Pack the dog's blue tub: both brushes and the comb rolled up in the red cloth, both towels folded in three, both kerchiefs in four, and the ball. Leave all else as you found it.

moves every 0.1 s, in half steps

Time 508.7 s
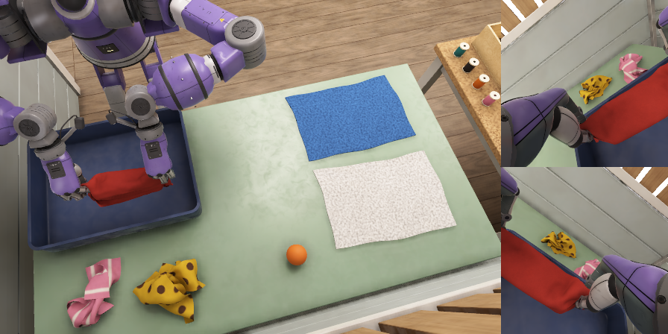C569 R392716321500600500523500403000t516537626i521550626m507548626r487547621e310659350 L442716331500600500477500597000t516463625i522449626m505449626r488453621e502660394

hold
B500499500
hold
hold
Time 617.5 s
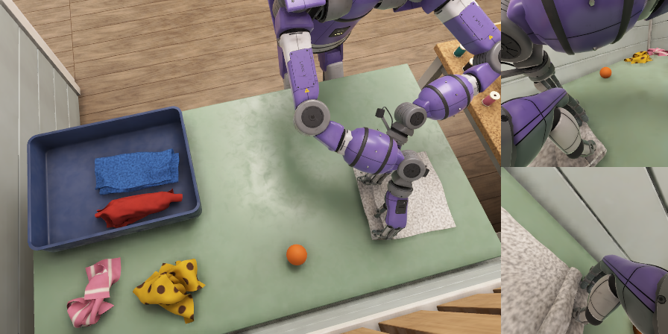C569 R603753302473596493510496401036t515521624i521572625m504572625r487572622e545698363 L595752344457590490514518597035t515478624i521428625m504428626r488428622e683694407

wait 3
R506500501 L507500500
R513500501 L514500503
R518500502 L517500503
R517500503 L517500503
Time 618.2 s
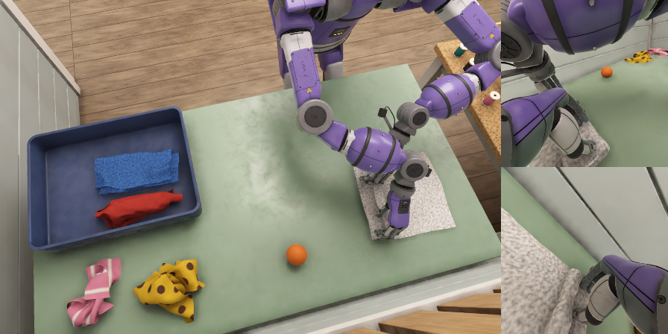C569 R605753302473596493510496401036t515521624i521572625m504572625r487572622e548698363 L597752344457590490514518597035t515478624i521428625m504428626r488428622e684693409

R517500503 L517500503
R517500503 L517500503
R517500503 L517500503
R517500503 L516500502
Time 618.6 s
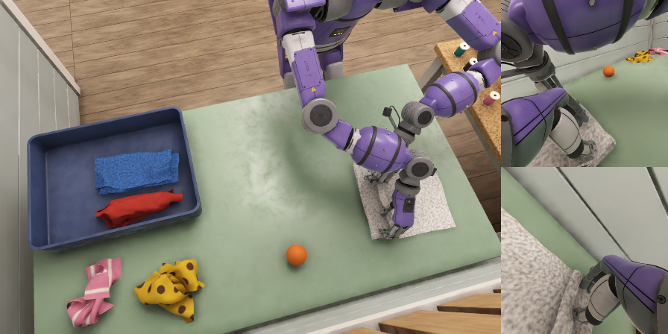C569 R609753303473596493509496401036t515521624i521572625m504572625r487572622e551698364 L601752345457590490514518597035t515478624i521428625m504428626r488428622e687692411

R517500503 L516500502e509488506
R514500503 L517500503
R509500503
R503500501
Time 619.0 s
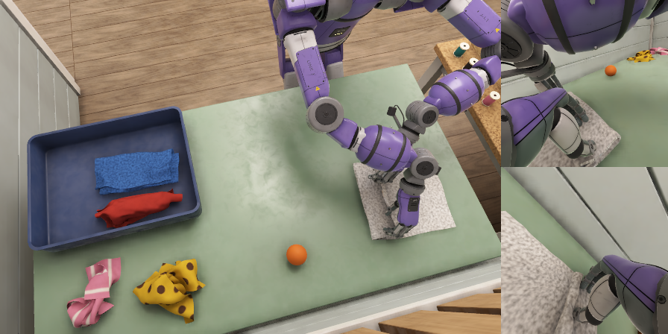C569 R611753303473596493510496401036t515521624i521572625m504572625r487572622e554698365 L604752345457590490514518597035t515478624i521428625m504428626r488428622e688691413

hold
hold
R508502502 L507502500
R518502505 L514502503
R523502506 L519502504
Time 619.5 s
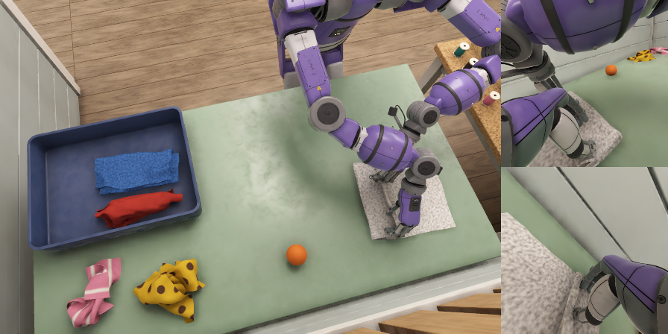C569 R613753304473596493509496401036t515521624i521572625m504572625r487572622e556698365 L604752345458590490514518597035t515478624i521428625m504428626r488428622e689690414

R521500505 L519500504
R519500504e521488503 L519500504
R519500504e523484502 L519502504
R521500505e521488503 L519502504
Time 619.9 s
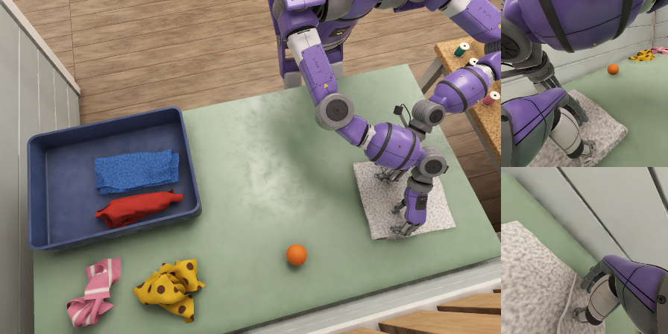C569 R618753305473596493510496401036t515521624i521572625m504572625r487572622e561696366 L609752346457590490515518597035t515478624i521428625m504428626r488428622e691689416

R518500505e519490504 L522500504
R517500503e521492505 L522500504
R518500505502500499500e519496507 L522500504
R521500505503496498500 L525500505
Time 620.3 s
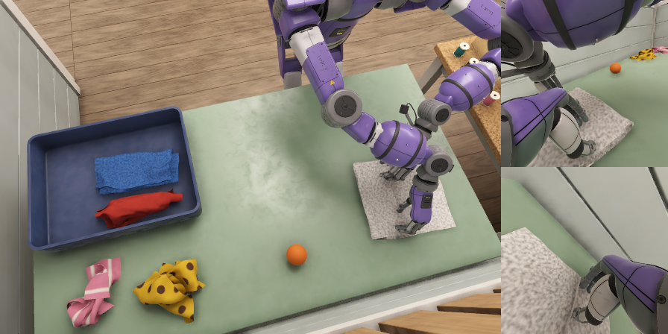C569 R622753306473596494509496401036t515521624i521572625m504572625r487572622e565694367 L614753347458590490514518597035t515478624i521428625m504428626r488428622e694687419

R523498506504490495500 L525498505
R519498504504486492500 L528496505
R511496502505484489500 L532494505
R496484498507482486500 L543486500503498491500
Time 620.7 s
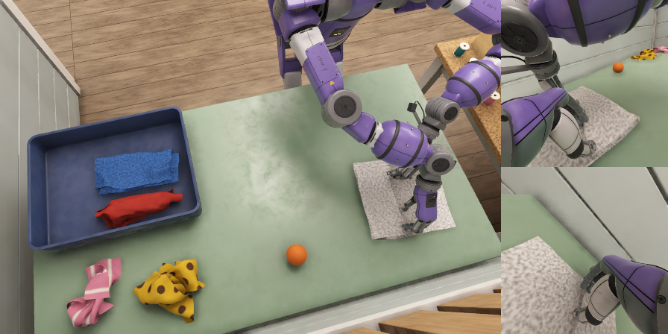C569 R626753307479598495519499402036t515521624i521572625m504572625r487572622e564694367 L620752348457590490514518597035t515478624i521428625m504428626r488428622e696685423

R481472496509480484500 L552478494507496481500
R469462494507480486500 L550472488508494476500e503436486
R465456495505482487500 L544470483509494470500
R462454494505486487500 L539470479509494467500
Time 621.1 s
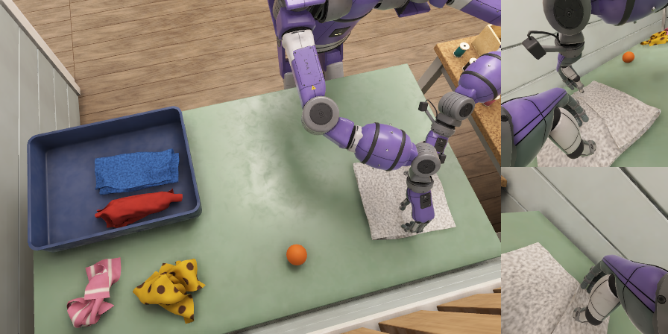C569 R621745306490599497533501406036t515521624i521572625m504572625r487572622e548694361 L632746346474596493513511599035t515478624i521428625m504428626r488428622e697672421

R459456494504488488500 L537472480510494469500
R457456493504488488500 L537470480510492469500
R459460494505488489500 L533472480509492470500
R475474495 L520482487505496479500
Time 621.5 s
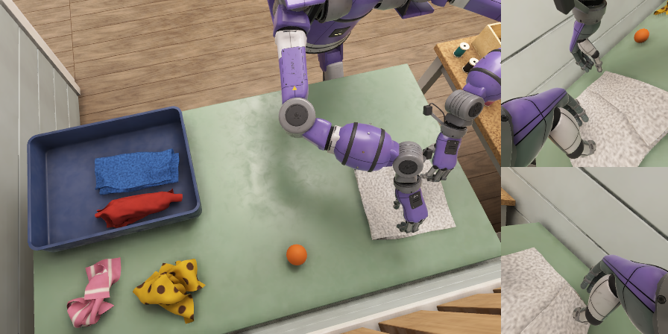C569 R612735305499600499542500409036t515521624i521572625m504572625r487572622e534692359 L641740342497600499509501600035t515478624i521428625m504428626r488428622e694663416

R493492497502498499500 L507494496
hold
R500500500
R494500506t500502500i500498500m500498500r500499500 L502500496m500501500r500501500
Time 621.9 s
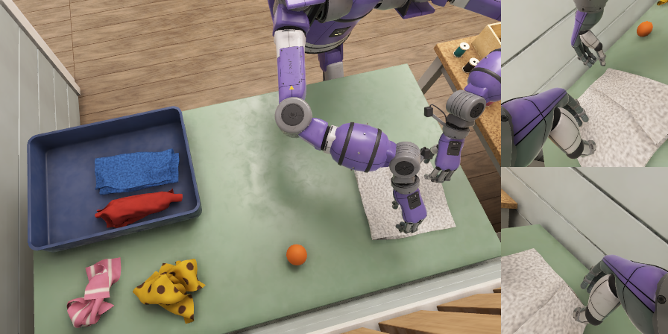C569 R612734305500600500543500410036t515521624i521572625m504572625r487572622e533692359 L642739341500600500508500600035t515478624i521428625m504428626r488428622e694662415

R477500537t500507499i500497500 L529494483t500496499i500503499m500502499
R459502568t500501500i500499500 L560490467500498500500t500499500i500501500m500501500e503484508
R456502588 L573488455500496500500t500496500i500502500m500502500
R462502591 L567492450500496500500t500492499i500504500m500503500
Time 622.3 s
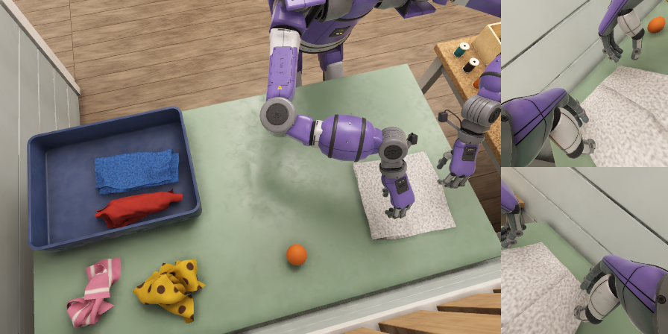C569 R605734317500600499542499409031t515524624i521570625m504571625r487571622e522694361 L652738335500600500507500600031t515476624i521430625m504429625r488429622e694660416

R477504595 L556498436500494500500t500501500i500499500m500499500
R495504593 L539502425498494501500m500498500
R527512583503502501500 L516512427500494500500m500498500
R560518571e560520496 L500522435499494498500e460514448
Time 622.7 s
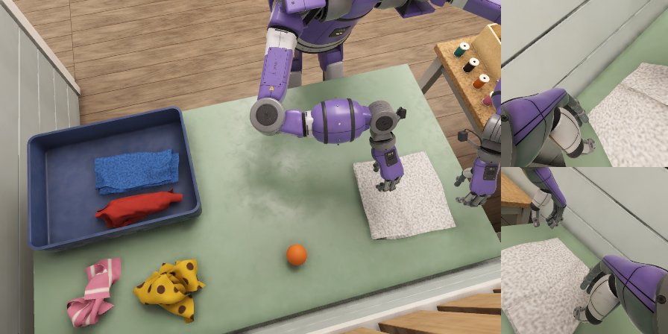C569 R604736336500600500542499409032t515523624i521571625m504570625r487571622e518699364 L660738320500600501503499600032t515476624i521429625m504429625r488429622e689661408

R580522562501504502500e582518496 L492526445499494498500
R586522553e589518500 L490526453497494499500
R585522544500502500500e589516507 L490526463498494501500
R587526540e588516513 L491528472500496500500
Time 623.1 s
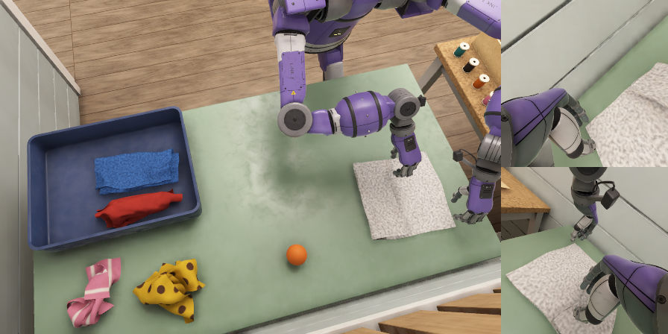C569 R622740348500600500540500408032t515523624i521571625m504570625r487571622e537702364 L658744310499600500499500600033t515477624i521429625m504429625r488429622e681666399

R585526532e584512518 L495524482
R576526523e576510519 L500520493
R576526519e571506522 L501516497
R571526515e566494518 L500516500
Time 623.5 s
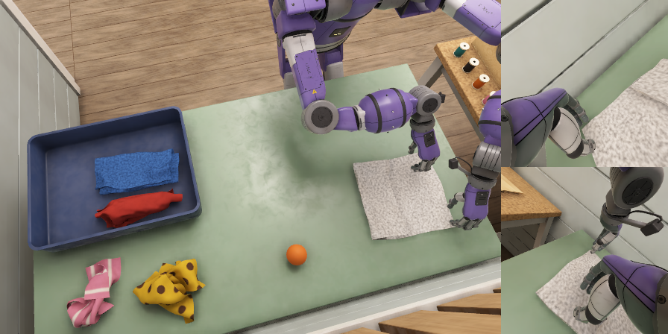C569 R639746353499600500540501408032t515523624i521571625m504570625r487571622e554704368 L658749307500600500498500600033t515477624i521429625m504429625r488429622e678669397

R565530514e561486515 L500516500
R553534510e550494517 L500520500
R532530505 L500520500
R511524502 L498520501
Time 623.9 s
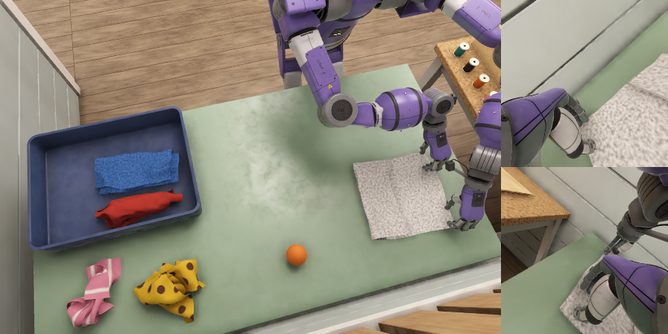C569 R651753356499600500540500408032t515523624i521571625m504570625r487571622e565703371 L658753307500600500498500600033t515477624i521429625m504429625r488429622e677671396

R500522500 L498522501
R498518501 L500520500
R498512501 L500512500
R498508501500502500500
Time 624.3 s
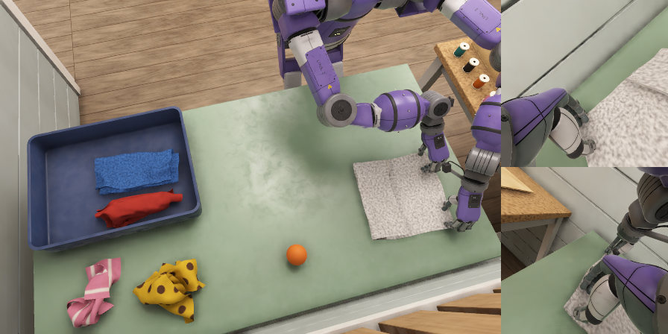C569 R651756356500600500540500408032t515523624i521571625m504571625r487571622e565705372 L658756307500600500498500600033t515477624i521429625m504429625r488429622e677673396

R499506498 Lt500501501
Ri500499500
hold
Ri501499500 Lm501499501
Rt501502500i500498500m500498500r500497500 Lt500497500i500501501m500502501r500504500
R499506498t501505500i500496500m500496500r500495500 Lt500494500i500504501m500504501r500506500
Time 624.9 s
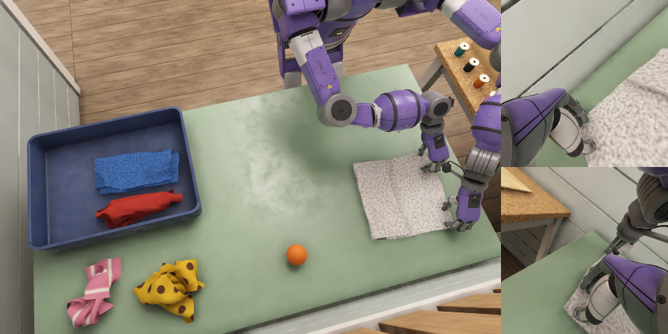C569 R651756356500600500539499408032t515523624i521570625m504570625r487571622e565705372 L658756307500600500498500600032t515477625i521430625m504430625r488430622e677673396

R499506496i500496500m500496500r500495500 L501508504i500505500m500505500r500506500
Rt500505500i500495500m500495500r500495500 Lt500493500i500507500m500506500r500506500
R499508496t500505500i500495500m500495500r500495500 L501508504t500493500i500507500m500506500r500506500
R499508496i500495500m500495500r500495500 L501508504t500493499i500506500m500505500r500506500
